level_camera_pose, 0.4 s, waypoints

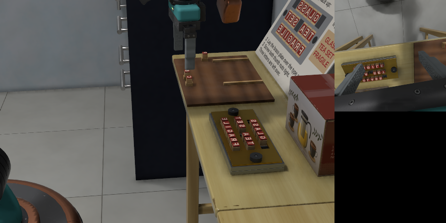R 30 423 1096, 0 100 0, -19 0 98, 110. Camera 606, -1 46 89, 100 2 0
R508606524500600500481500598110

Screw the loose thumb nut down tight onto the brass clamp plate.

done
